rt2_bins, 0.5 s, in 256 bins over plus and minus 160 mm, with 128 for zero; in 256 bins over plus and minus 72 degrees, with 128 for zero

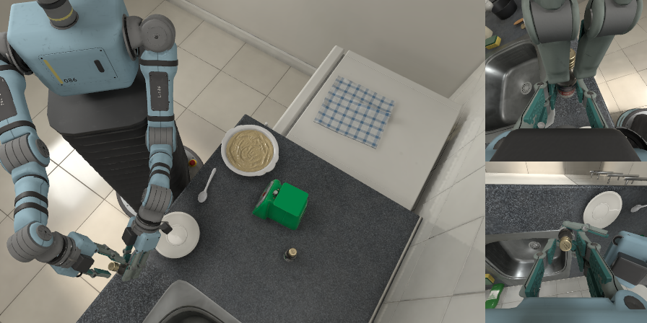R 576 3 209, 12 34 -93, -72 68 15, 36. L 580 32 148, 54 -53 -66, -82 -49 -28, 32. Camera 757 306 1106, -41 8 -91, 18 98 1

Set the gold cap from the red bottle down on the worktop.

0 128 128 128 130 139 100 179 128 128 128 128 128 128 255
